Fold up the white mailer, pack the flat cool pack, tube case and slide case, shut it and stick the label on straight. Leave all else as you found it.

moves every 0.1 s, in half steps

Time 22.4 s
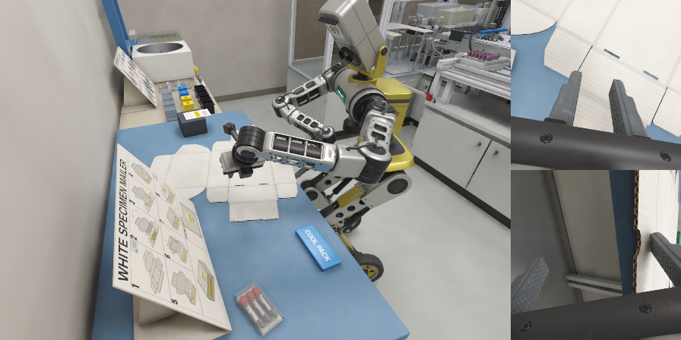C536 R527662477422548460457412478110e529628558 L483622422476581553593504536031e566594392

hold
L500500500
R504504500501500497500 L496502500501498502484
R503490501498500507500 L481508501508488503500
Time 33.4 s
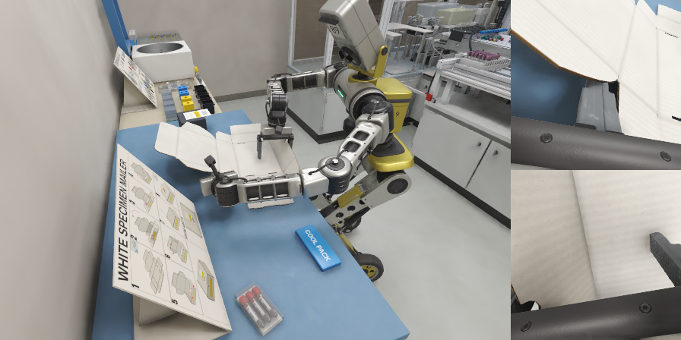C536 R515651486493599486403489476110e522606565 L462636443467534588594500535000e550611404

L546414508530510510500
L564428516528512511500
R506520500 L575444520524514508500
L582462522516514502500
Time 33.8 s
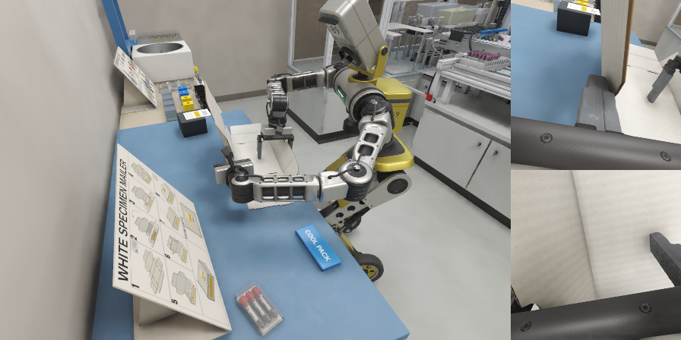C536 R515651486492599486404489476110e522607565 L477622446474516595596500527000e561611396

L586480522506514500500
L589496523498516501500e556476472
L579510521493516498500e548478479
L525520509493508498500
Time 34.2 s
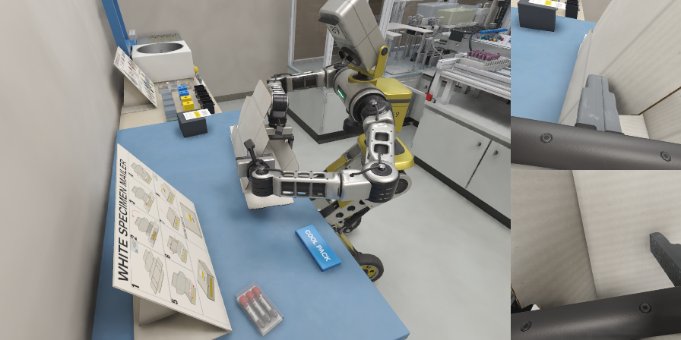C536 R515651486491599486404488476110e522607565 L494621451483518597599501517000e574607390

L470528499495498498500
L448542493490494495500
L451552489485494495500
L458556486481494497500
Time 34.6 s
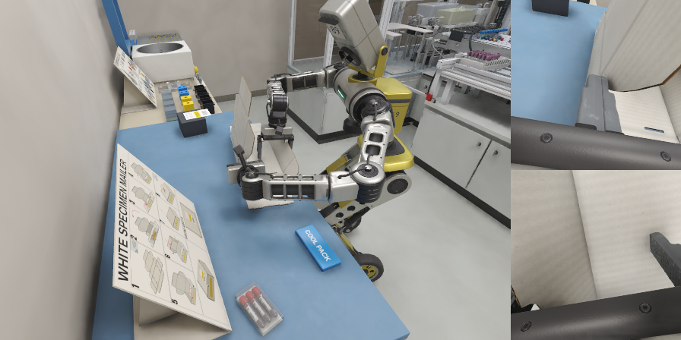C536 R515651486492599486404488476110e522607565 L484629449480526595598500521000e568609393

L464556480479494495500
L477568468473494491500
L489584451466494490500
L505560440471496492500
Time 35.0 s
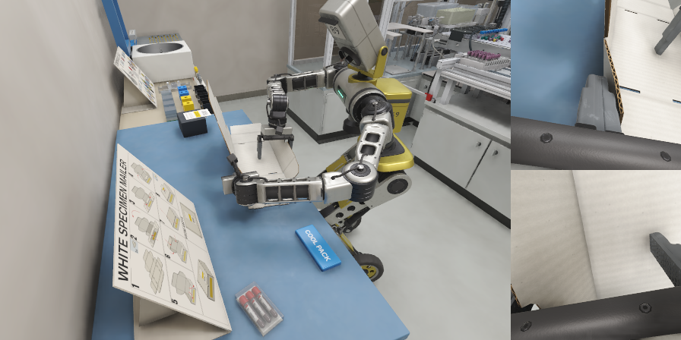C536 R515651486492599486404488476110e522607565 L480640442478543588597500524000e564610394

L518516448479498495500
L535498475488500496500
L547484510
L543478533
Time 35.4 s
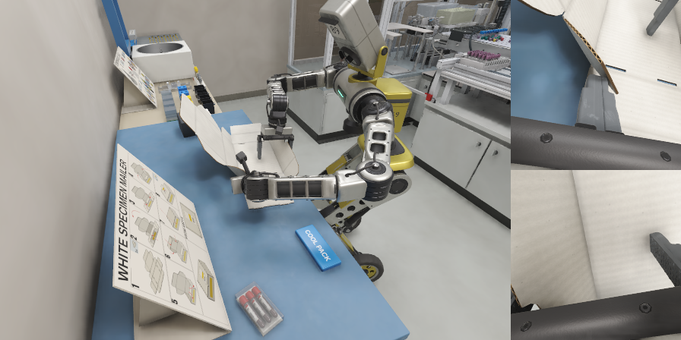C536 R515651486492599486404489476110e522607565 L489639440479550584597500524000e571606391

L536482544500500500500
L523488553
L510494558
L496500562
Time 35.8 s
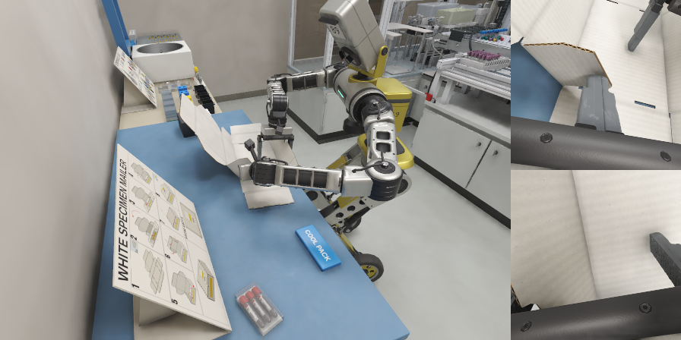C536 R515651486492599486404489476110e522607565 L493636452479550584597500525000e575605389

L486504557
L488506535
Le496496501
hold
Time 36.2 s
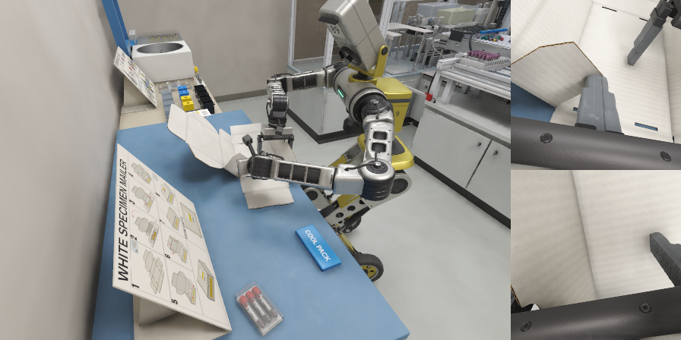C536 R515651486492599486404489476110e522606565 L492637458479550584597500524000e572606391

hold
hold
hold
L497502499
L495504498
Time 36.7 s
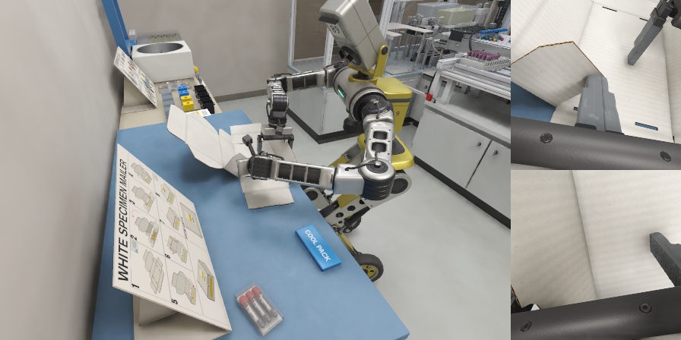C536 R515651486492599486404489476110e522606565 L491637458479550584597500524000e572605391

hold
hold
hold
L500498461500506500500
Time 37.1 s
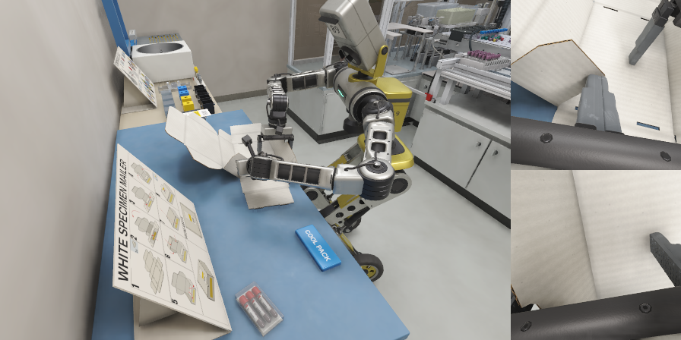C536 R515651486492599486404489476110e522606565 L491637457480550584597500523000e571606391

R507516502498498490500 L506492422500512500500
R506496510488500492500 L532490417500504500500
R505472524474502495500 L563494430502494499500
R501452530467502498500 L585498449504492500500
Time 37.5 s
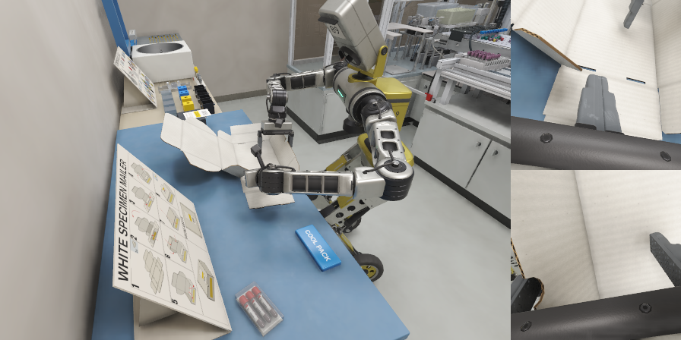C536 R516647489492596473403486479110e522608573 L501635440480549585597500523000e581603388

R502446527468502502500 L592504466510494503500
R513454523475502508500 L596510477514496503500e596466492
R524466518482502514460e508496548 L599512483516496502500e596468503
R520482512489500511460 L599514485517498504500
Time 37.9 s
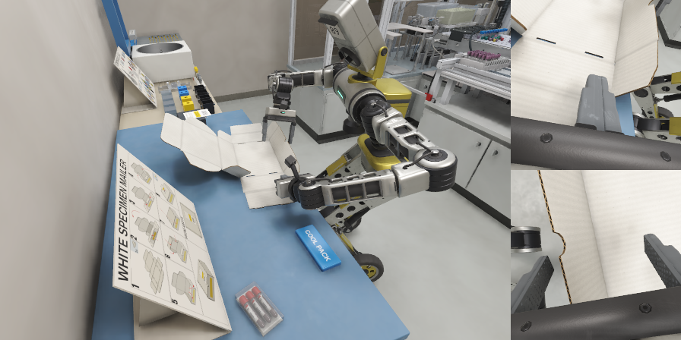C536 R519638494485589457404476483083e524609586 L523637435475539588596500527000e603595386

R508494503497500503460 L593512485515498505500
R500502500499500498460 L557508491
L518502497
L500502500502502499500
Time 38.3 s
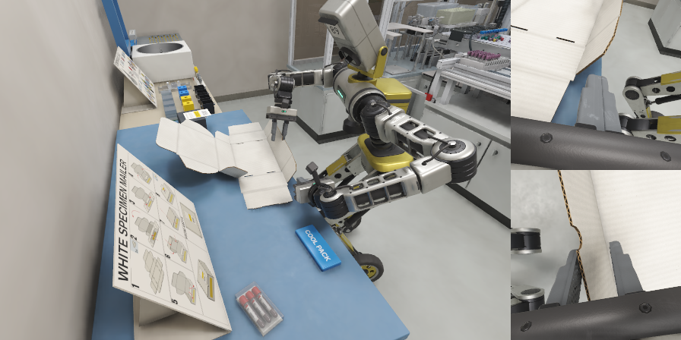C536 R519638494485589456404476483030e524609588 L533639434473535590596500528000e614591388

R500500500500500500470
L500500500
hold
hold
hold
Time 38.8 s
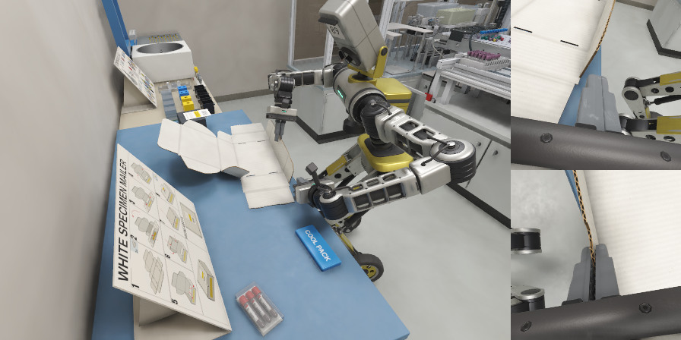C536 R519637494485589456404476483003e524609588 L533639434474534590596500528000e613591388

hold
R497500499501500497500
R484500498505496485500
R473500498507492474500 L500502504
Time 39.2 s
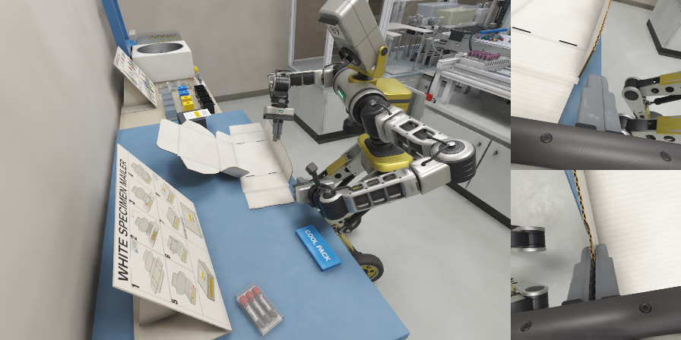C536 R517637494493590457403484480003e524609587 L533639434474534590596500528000e613591388

R471504496507490469500 L505506528503504501500
R473508498507492474500 L506510554507508502500
R483508500505496485500 L489510560
L467508554
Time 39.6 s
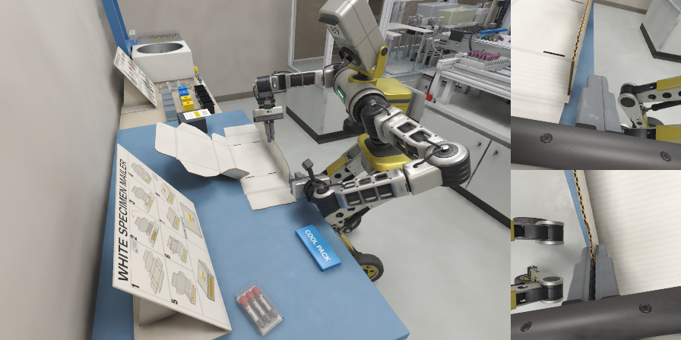C536 R513637494510591460403500475003e523609582 L531640445477531592597500524000e610592387

R498510501 L445504530
L429500506
L423500507
L426500520
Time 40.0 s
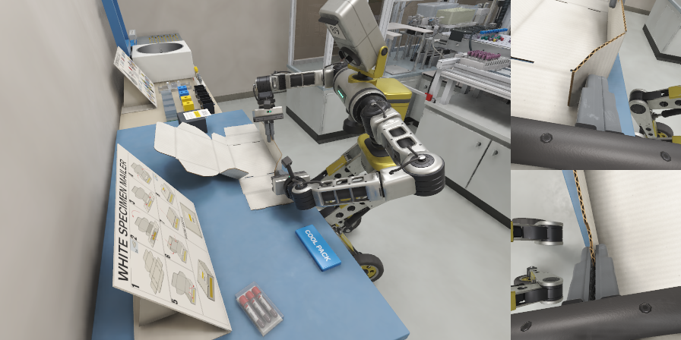C536 R512637494510591460403500476003e523609582 L516641448477531592597500524000e597598386

L437500537500504500500
L450500554500508500500
L473500569500520500500
L495500575500530500500
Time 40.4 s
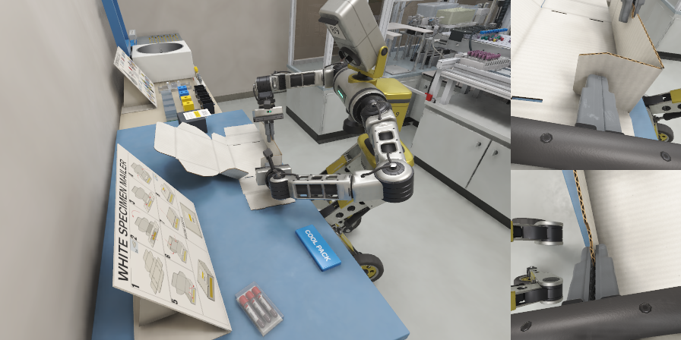C536 R512637494509591460403500476003e523609582 L508641461489531594599500512000e582605387

L520500572501530502500
L531500557501522502500
L506500498500502500500
L475500437500480500500
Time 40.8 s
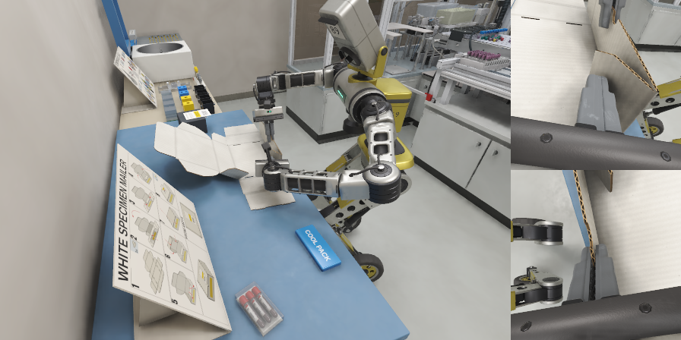C536 R512637494509591460403499476003e523609582 L510640466497531595600500504000e576607389

L485500407502470499500
L514500404502470499500
L536498406504472500500
L548498415507472502500
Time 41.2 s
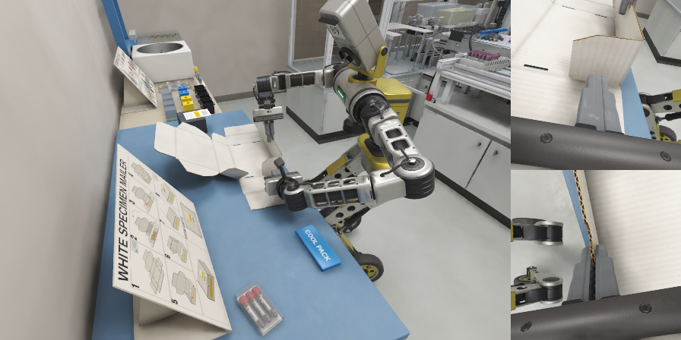C536 R512637494509591460403499476003e523609582 L514640445475528593597500526000e592600386

L557502432510470503500e592458500
L567506452510472505500e594462508
L580508475508480503500
R500504500 L584508495505490502500
